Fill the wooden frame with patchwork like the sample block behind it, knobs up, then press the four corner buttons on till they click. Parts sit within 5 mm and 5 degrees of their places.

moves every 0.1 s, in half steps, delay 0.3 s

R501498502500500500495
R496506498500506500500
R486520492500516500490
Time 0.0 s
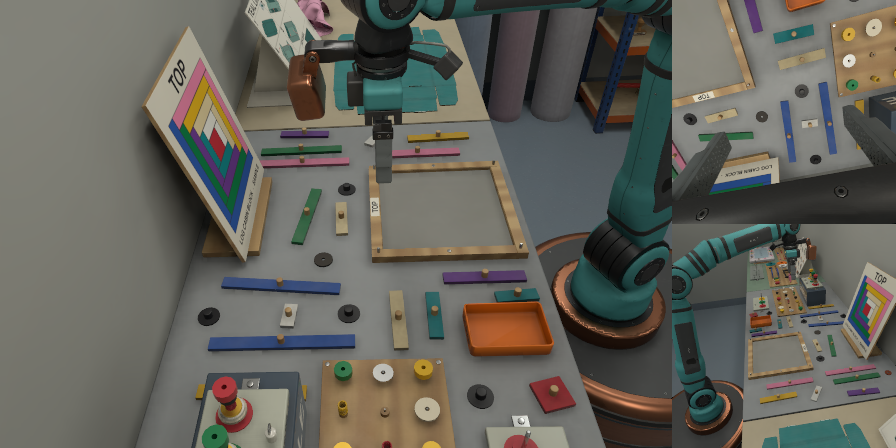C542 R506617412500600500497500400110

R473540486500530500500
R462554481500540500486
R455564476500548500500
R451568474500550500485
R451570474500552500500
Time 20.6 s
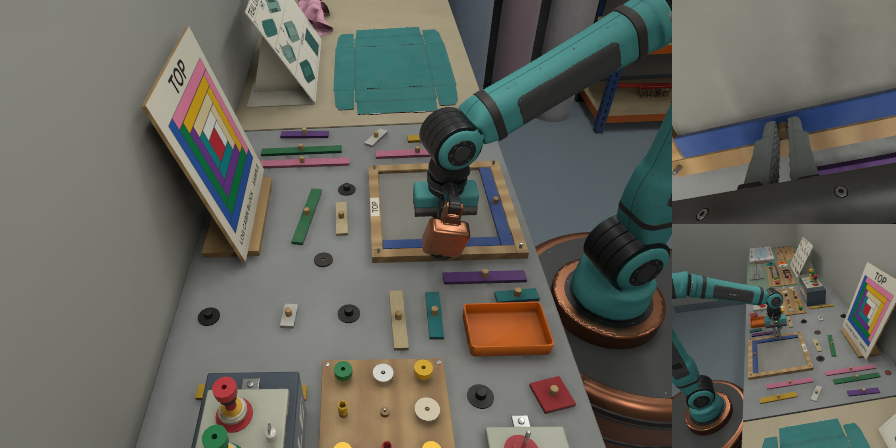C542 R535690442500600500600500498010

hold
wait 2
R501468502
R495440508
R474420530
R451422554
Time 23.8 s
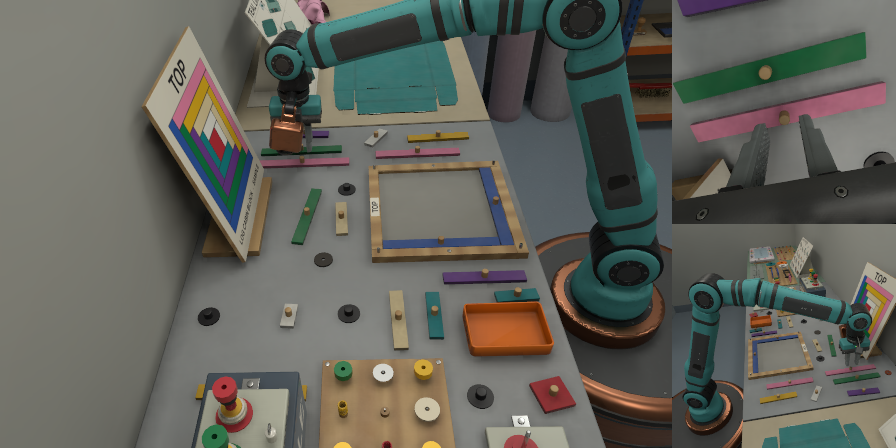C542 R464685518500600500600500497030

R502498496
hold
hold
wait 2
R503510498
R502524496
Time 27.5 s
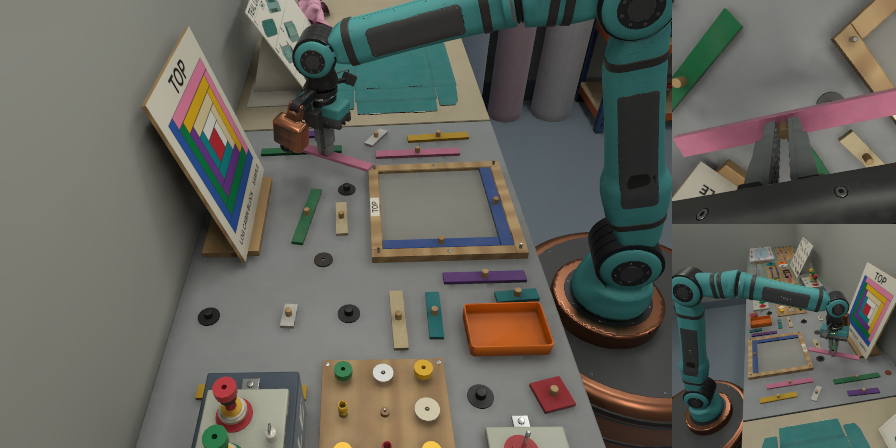C542 R481677502500600500583500445010

R557496451498550501500
R558498450498550501500
R555498449500550500500
R555498449500552500500
R557498451500550500500
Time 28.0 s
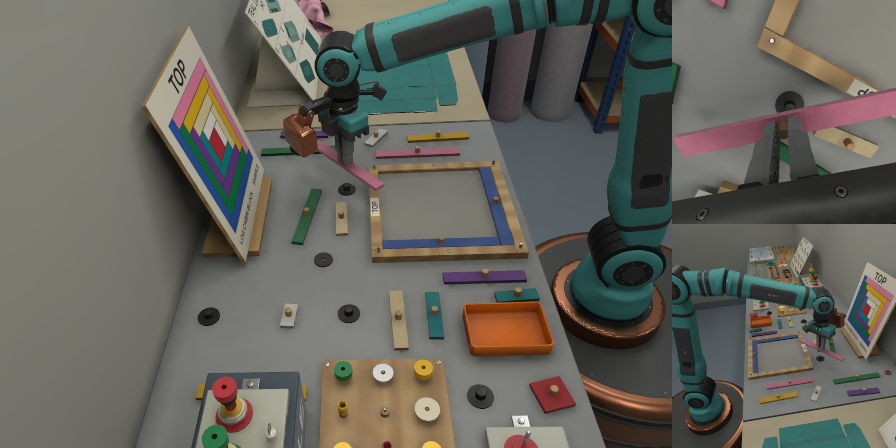C542 R491677493500600500560500420010

R557498451500550500500
R558498450500550500500
R555498449499552498500
R554502450499550498500
R546522460500542500500
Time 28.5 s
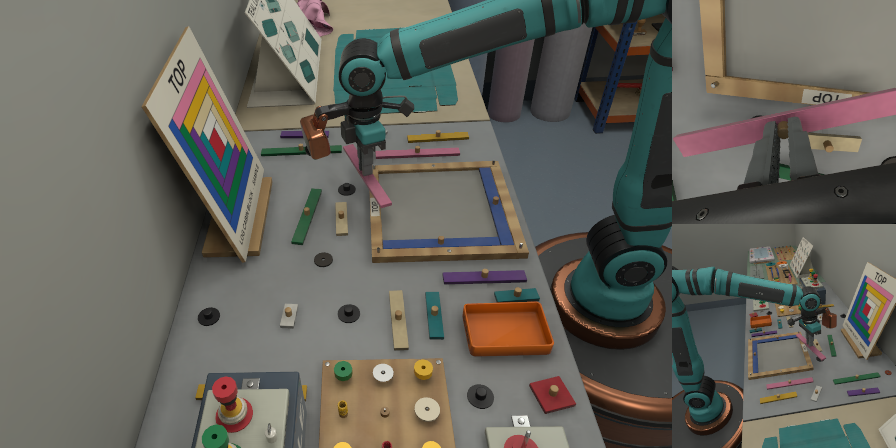C542 R502677483500600500529501404010

R535542469500530500500
R522542482
R511528491498508501500
hold
hold
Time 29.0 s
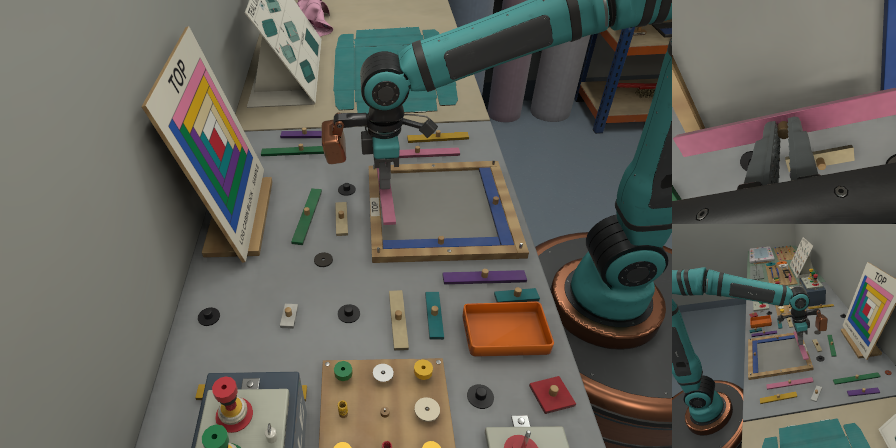C542 R511681474500600500500500400010

R503498501500500500500
hold
R501502502
R501520502
R501538502
R498542501
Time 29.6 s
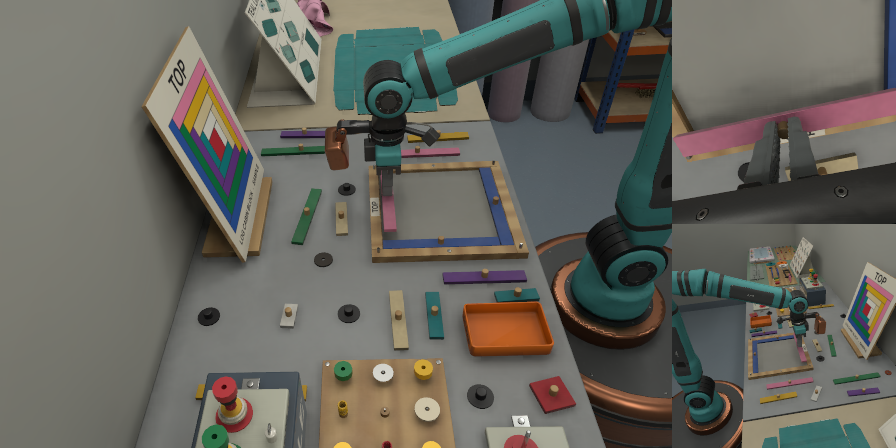C542 R512683474500600500498500400010

R496534500
hold
hold
hold
hold
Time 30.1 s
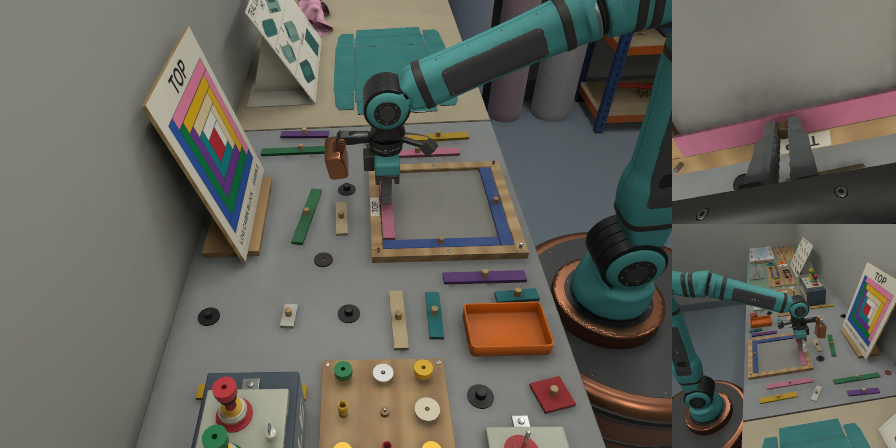C542 R511690474500600500498500400010

R502498499500500500520
hold
hold
hold
hold
hold
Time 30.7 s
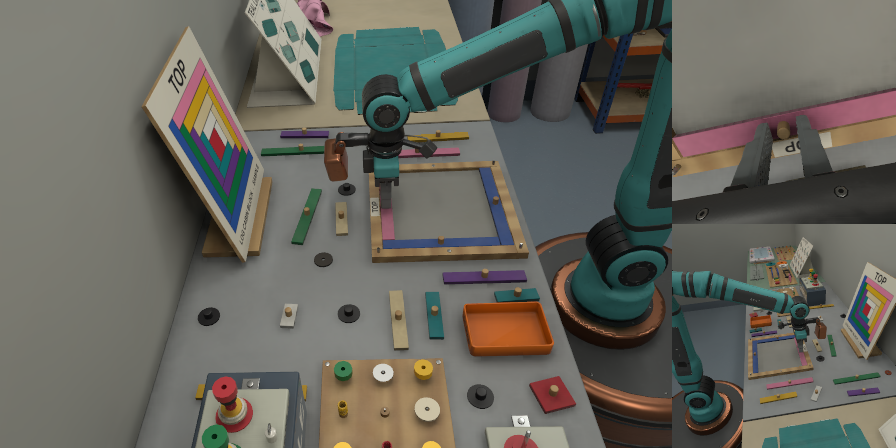C542 R511690474500600500498500400030

hold
hold
R501498502
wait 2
R504468502500502500500
R505440508500506500500
R514426527500520500500
R521438546501534502500
R529462562500544500500
R533480569500550500500
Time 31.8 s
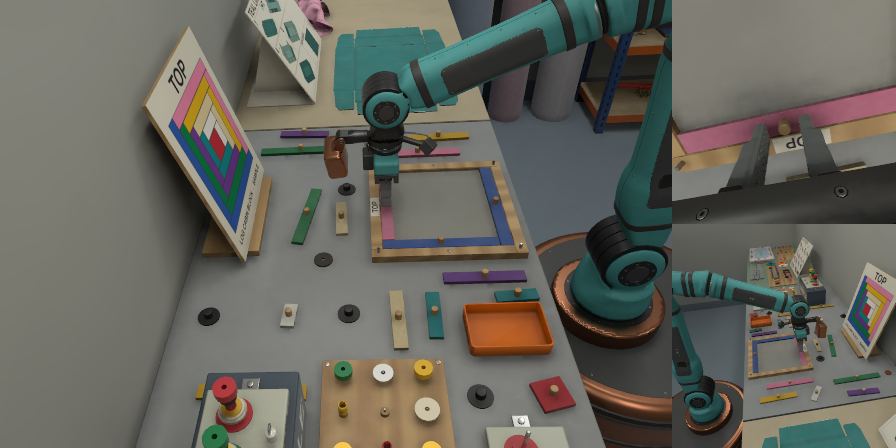C542 R511687474500600500497500400030

R535492572500552500500
R535496572500552500500
R534498573500552500500
R534496573500552500500
R534498573503552501500
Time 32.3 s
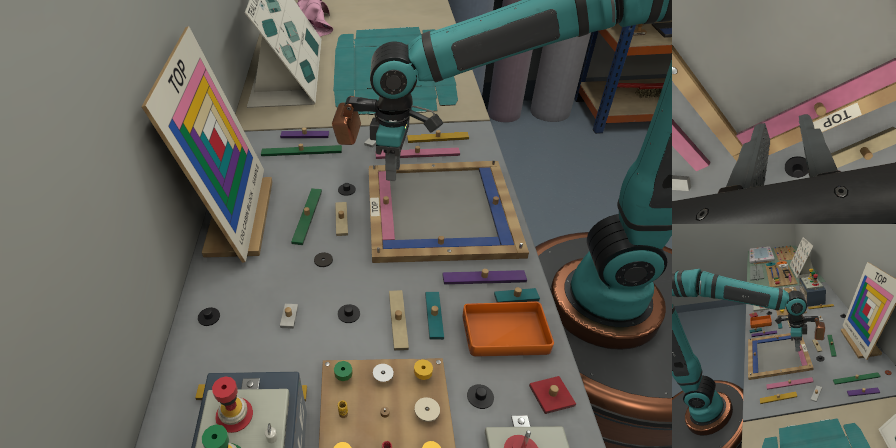C542 R516679485500600500470500405030

R535498572503552501500
R535498572502552499500
R535498572500552500500
R534498573500552500500
R534498573500552500500
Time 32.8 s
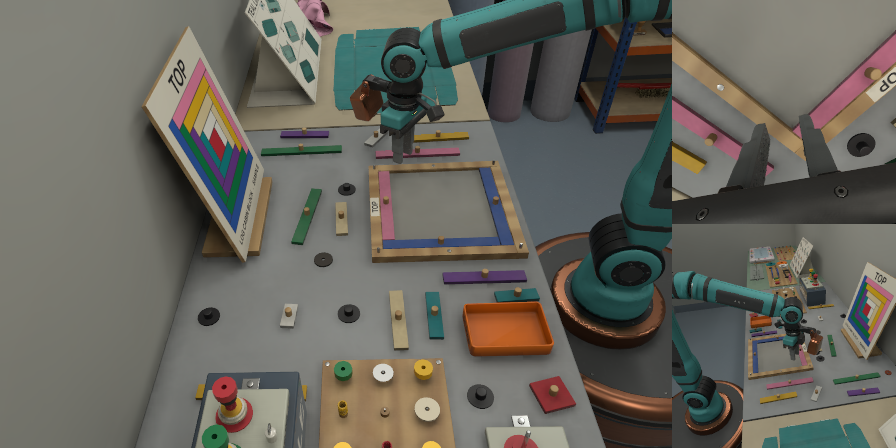C542 R522679499500600500439500421030

R534498573502554499500
R533502569502552499500
R529520558502544499500
R523538545502532499500
R514538527502520499500
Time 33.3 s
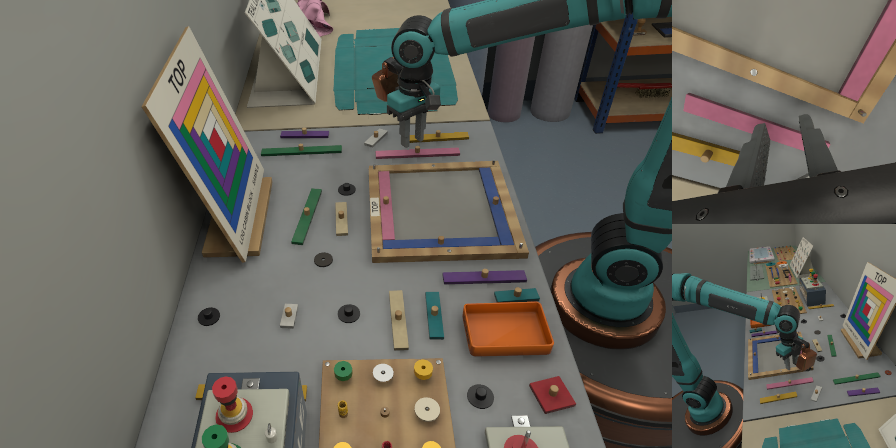C542 R529679514500600499415499448030

R508526514
hold
hold
hold
hold
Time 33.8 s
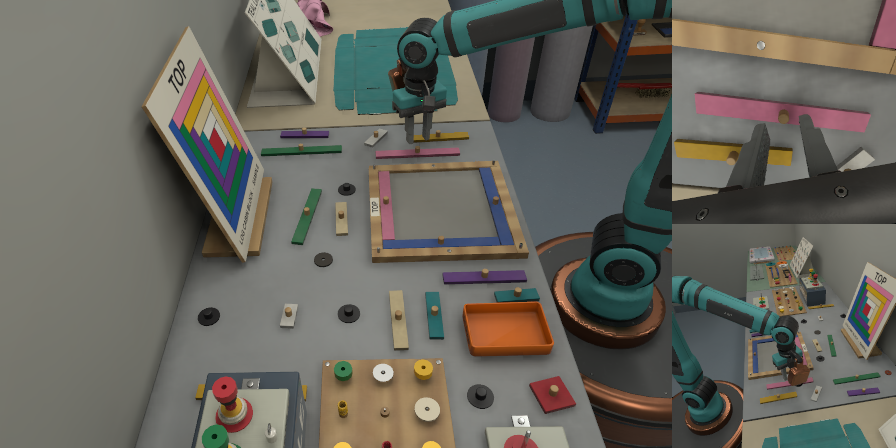C542 R533685522500600500405500468030

R502510499
R502524496
R502534496
R501534497
R502526499
R502518499
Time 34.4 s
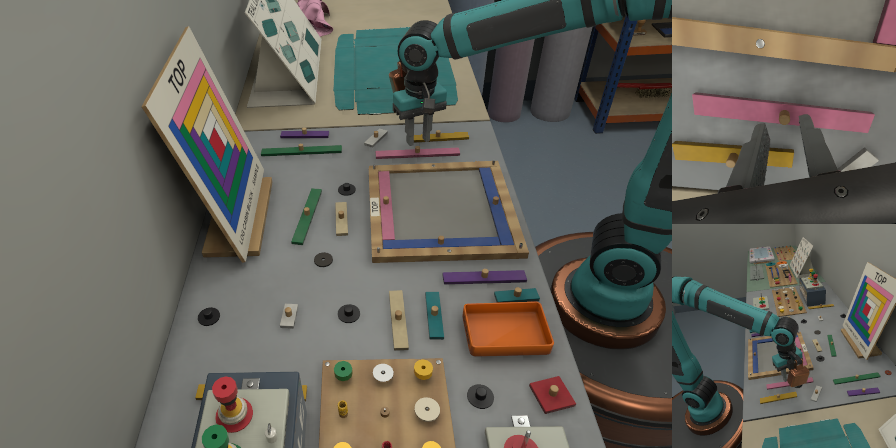C542 R533686522500600500405500468030

hold
hold
hold
R500498500501500502470
hold
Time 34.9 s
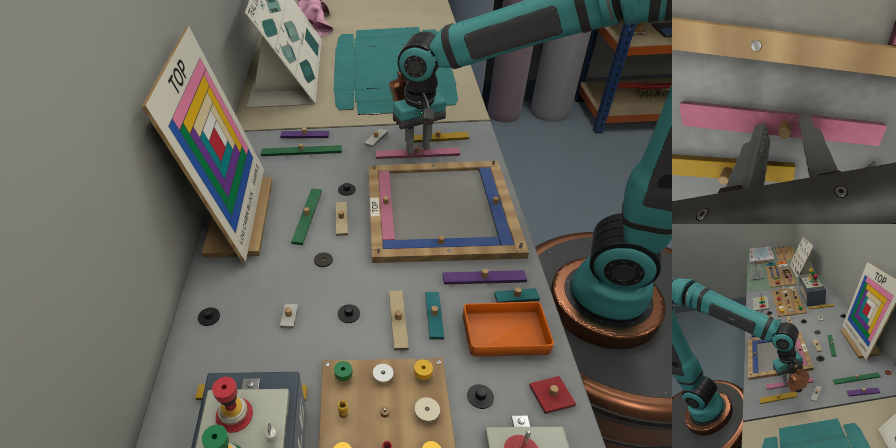C542 R533692522500600500405501468030

hold
R502498499
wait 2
R503470498
R505442490
R513420464
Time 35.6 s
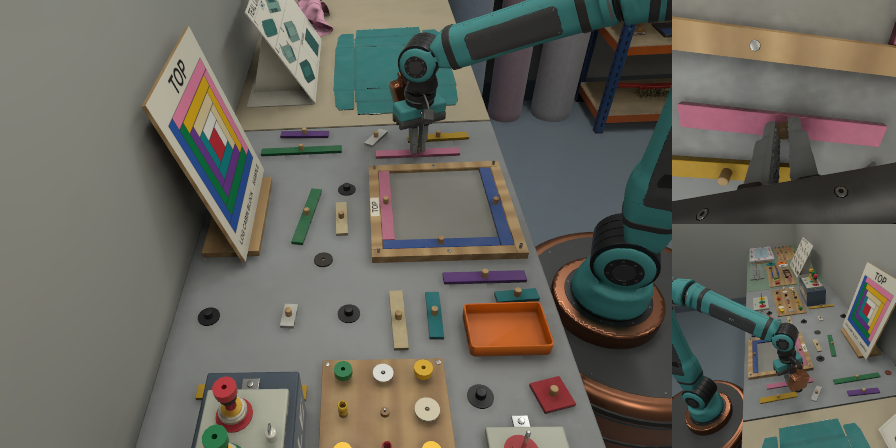C542 R533692522500600501405500468010

R522418430
R531440398
R537468381
R535502389497500499500
R526526413
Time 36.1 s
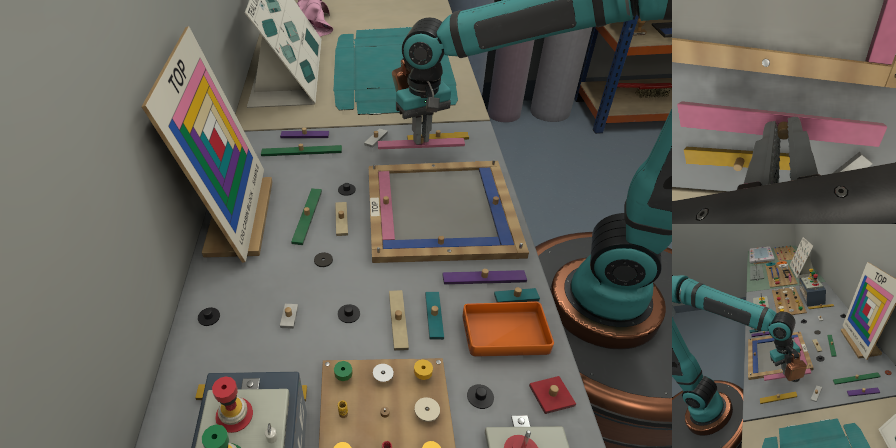C542 R535681516500600501405500468010

R517530447
R509520473
hold
hold
hold
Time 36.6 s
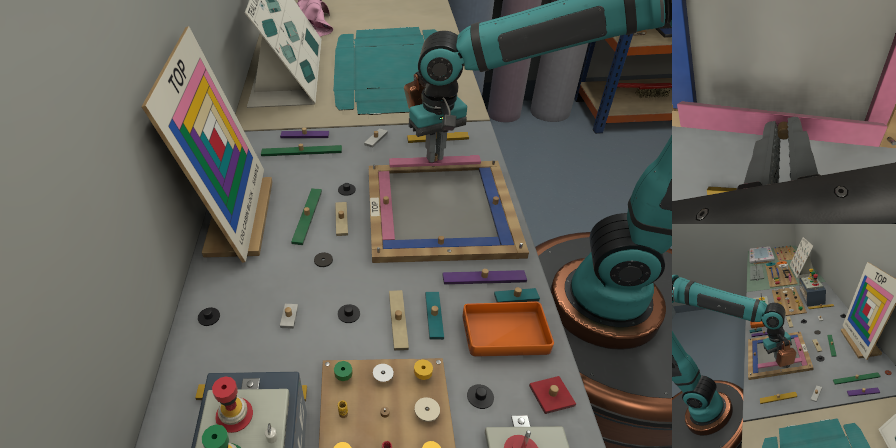C542 R539683499500600500405500468010

hold
R502522499
R502542499
R501546502
R500534504
hold
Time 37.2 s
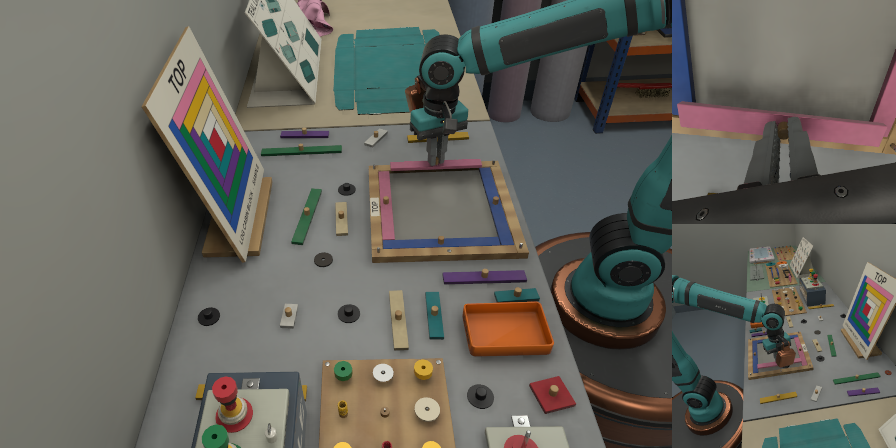C542 R540685498500600500405500468010

R502506503
hold
hold
R500500500500500500520
hold
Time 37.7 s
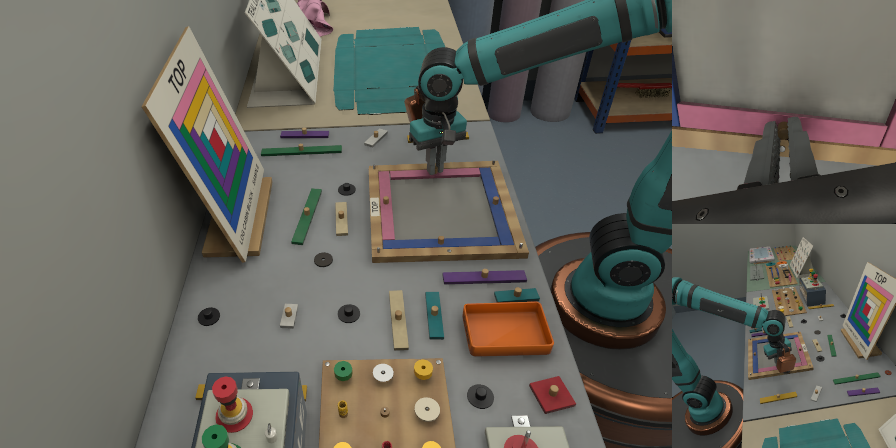C542 R540690498500600500405500468010

hold
hold
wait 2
R500468500
R492440505
R463422516501504502500
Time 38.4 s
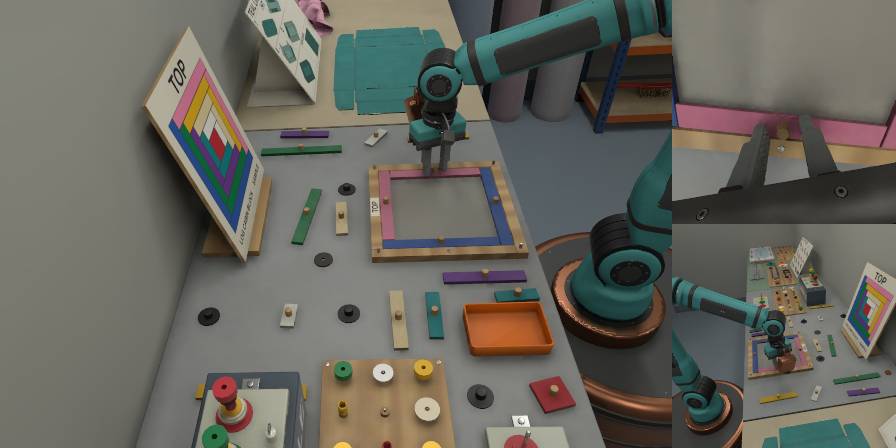C542 R540691498500600500405500468030

R431428529500510500500
R397450543500514500500
R376472551500516500500
R367488555500516500500
R365496556500518500500
